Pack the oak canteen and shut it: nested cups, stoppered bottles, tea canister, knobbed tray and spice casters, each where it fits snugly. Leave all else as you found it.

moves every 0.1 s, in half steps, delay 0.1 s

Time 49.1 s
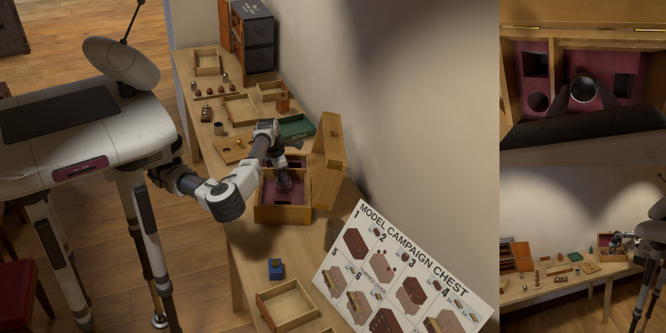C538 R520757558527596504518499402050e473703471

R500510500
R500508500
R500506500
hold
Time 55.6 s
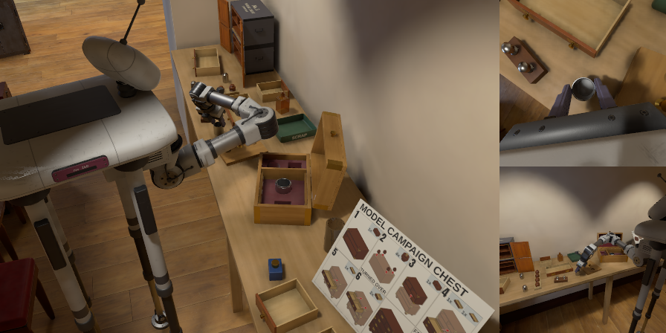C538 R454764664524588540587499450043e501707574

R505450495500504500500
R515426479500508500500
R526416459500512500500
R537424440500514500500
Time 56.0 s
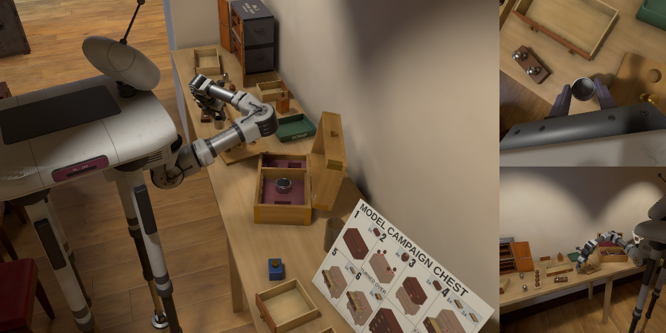C538 R456752661526588539585499447043e501703571

R545438425500516500500
R551450415500518500500
R554460410500520500500
R555470408500520500500
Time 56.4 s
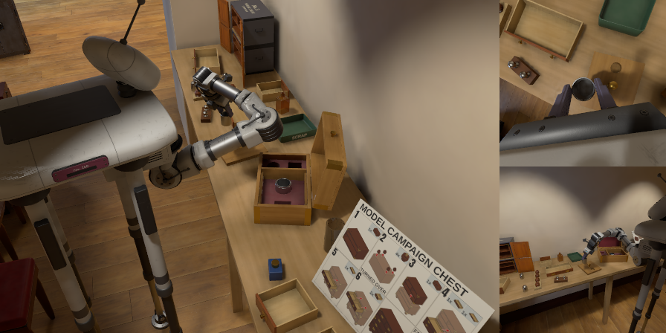C538 R466739644530588537578499437043e503696554

R557478407500520500500e507508398
R559482405498520501500e503514398
R559486405498522501500e498516395
R558490403500522500500e487518396
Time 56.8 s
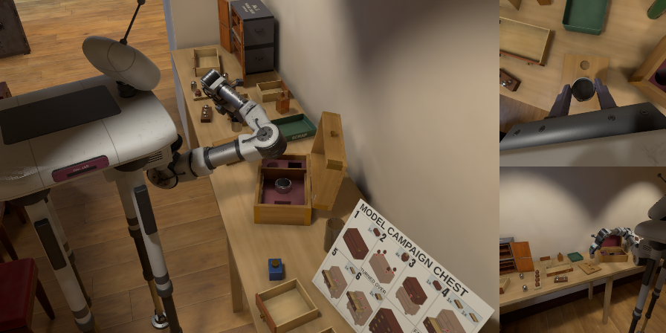C538 R478735624535588531568499426043e505697532

R558492403500522500500e483524395
R558494403500522500500
R558496403500522500500
R556498403498522501500
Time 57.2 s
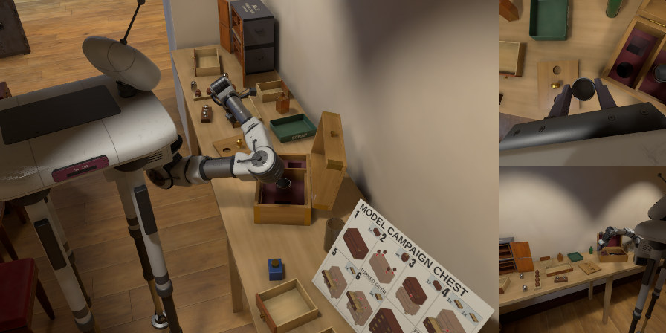C538 R491733603540588526555500416043e501702509

R557500405498520501500e444504395
R557502405499520498500e434502398
R556504403499520498500
R556510403500518500500
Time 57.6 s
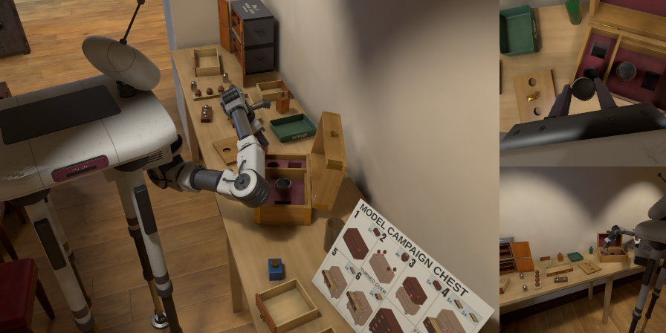C538 R503733582544588519541499409043e490705487

R555516408500516500500
R550528413500514500500
R544540426500512500500
R530544450500510500500
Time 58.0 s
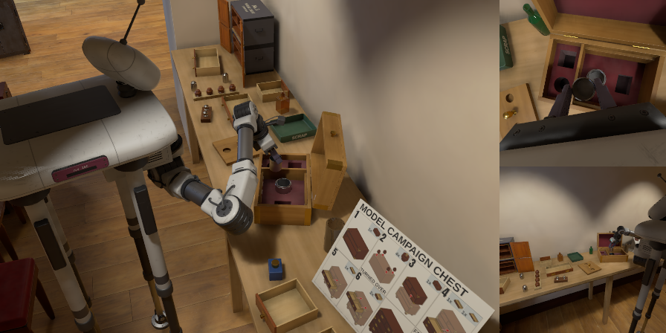C538 R514738562545588514531500405043e478715471

R514542477
R502526493
R499508498500502500500
hold
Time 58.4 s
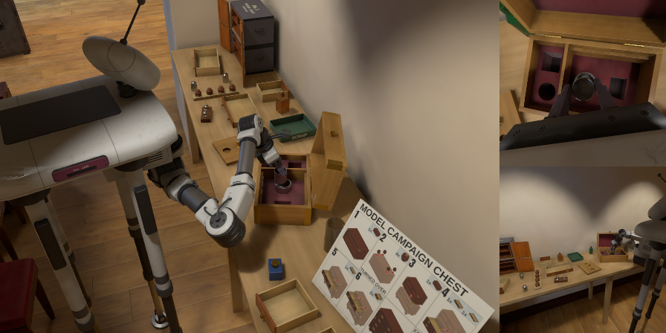C538 R517746557546588512527500404043e472722466

hold
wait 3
R501498502
hold
hold
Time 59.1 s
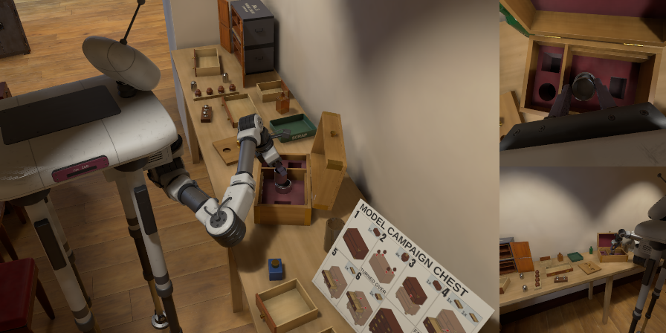C538 R517745558545588512527500404043e473722466

hold
R501500502
R505502503
R509504502498500499500
R511502501
R509502502
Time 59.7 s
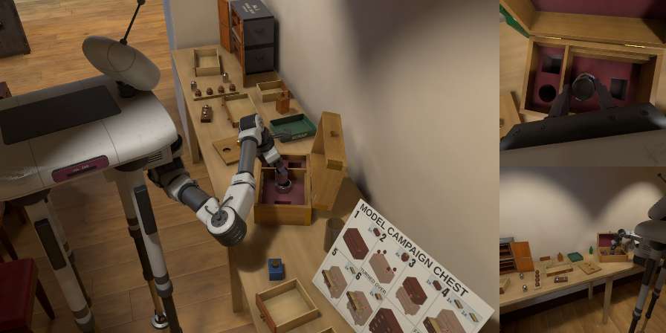C538 R518746558546588512527499404043e473722467

R507506502
R504508501
R502510501
R500510500
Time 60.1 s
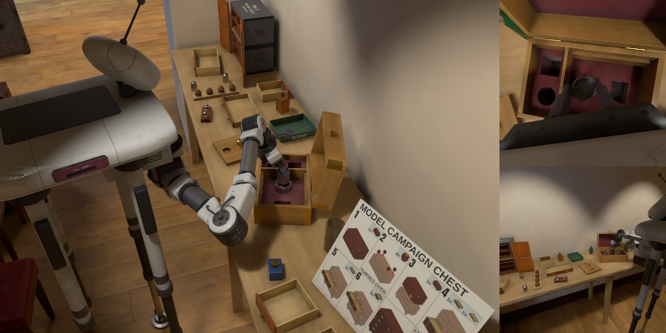C538 R520747558546588511527498404043e474722467

R500508500
R500508500
R500510500
R498512501
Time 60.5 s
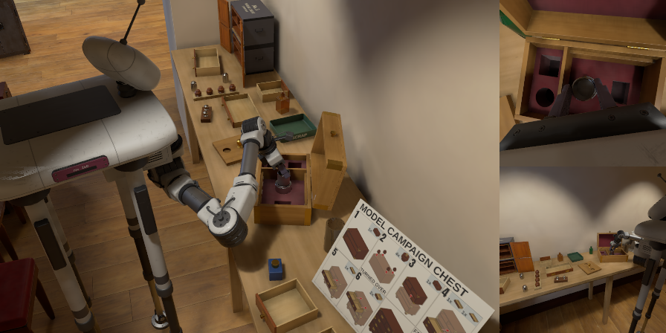C538 R520749558546588511526498404043e474723467

R498510501
R500510500
R500510500
R500510500
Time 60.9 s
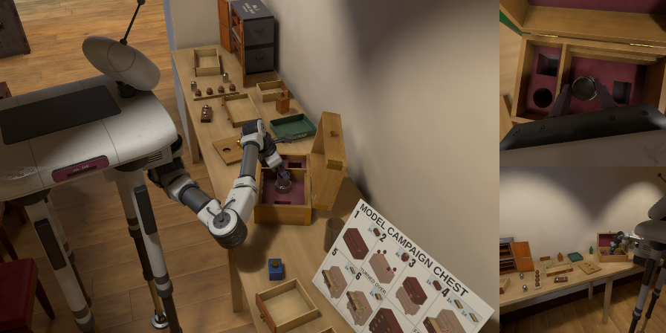C538 R520752559546588511526498404043e474724467

R500510500
R500510500
R500510500
R499510498
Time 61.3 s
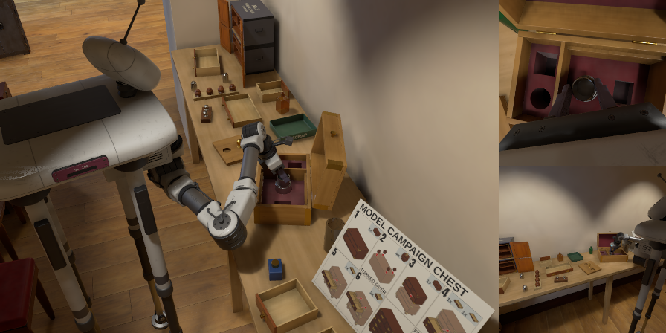C538 R520754559546588511526498404043e473726467

R499510498
R500510500
R498510501
R498508501
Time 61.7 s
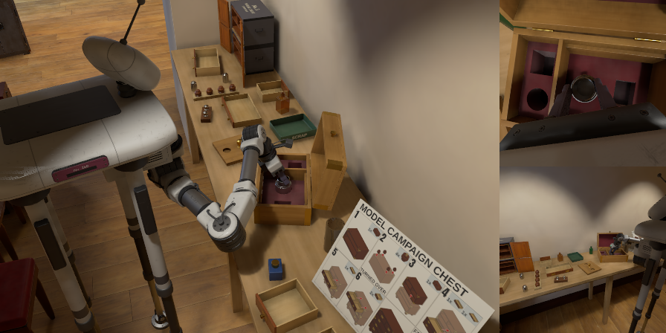C538 R520756558546588511526498404043e473727466

R500510500
R500508500
hold
hold
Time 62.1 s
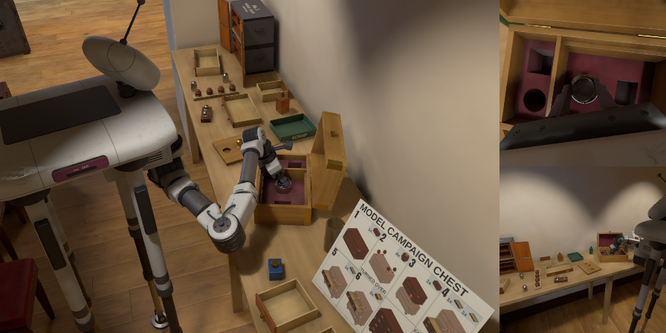C538 R520759558546588511526498404043e473728466

R500500500500500500510
hold
hold
hold
hold
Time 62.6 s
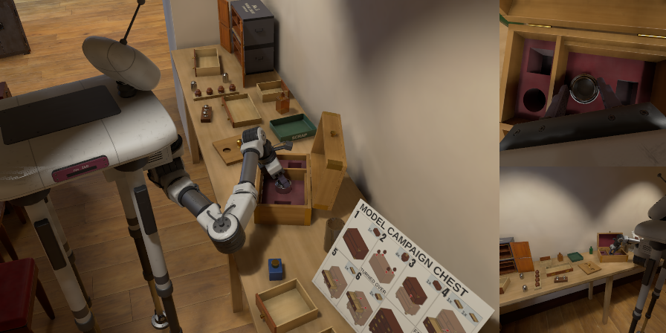C538 R520759558546588511526498404053e473728466

hold
R495476504500498500500
R490452509500496500500
R487440535500494500500
R489440563500492500500
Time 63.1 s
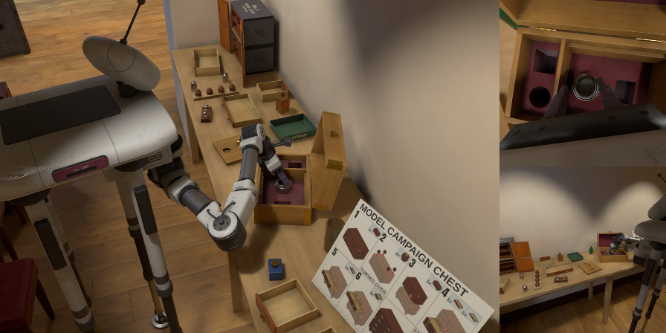C538 R519753559546588512528498404053e474725467

R493450587500490500500e572456571
R497462601500488500500
R499474608501486498500
R502480610501484498490
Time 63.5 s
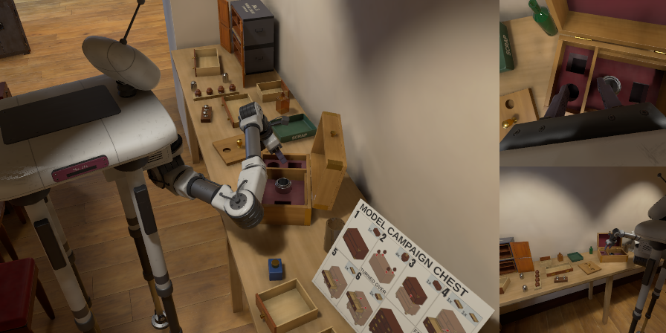C538 R517743577545588515535498406053e487716481

R502486612502484499500
R502490612502484499500
R502492612503484497500
R504494611503482497500
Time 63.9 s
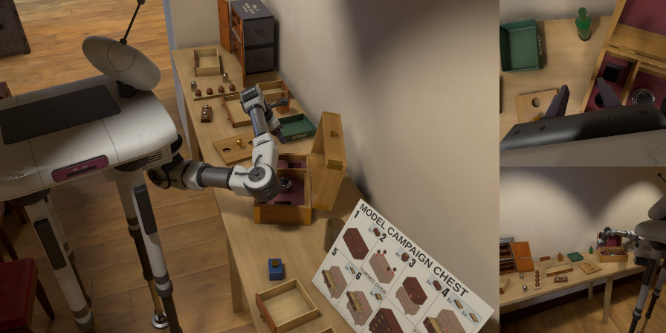C538 R517739601543588521545499411051e499709501

R504496611501482498500
R505498613501482498500
R505500613501482498500
R506500612504482499500
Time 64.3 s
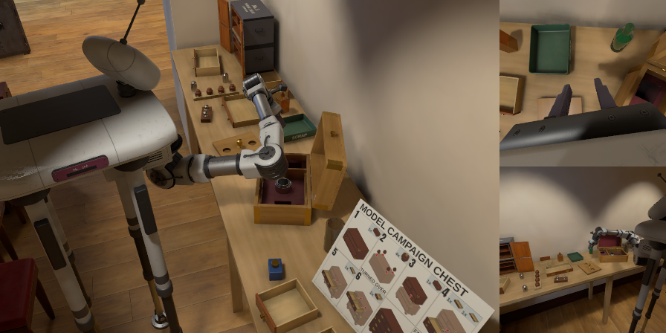C538 R518738625541587527557499418043e506706521

R504500611504482499500
R504502611503482497500
R506502612501482498500
R508504612501484498500
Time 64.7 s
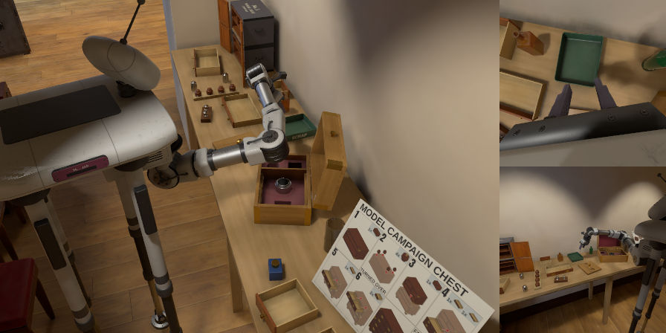C538 R519738649538586534567500426043e508706542

R508504612503484497500
R506506610504484499500
R508508610502486499500
R510512609501486498500
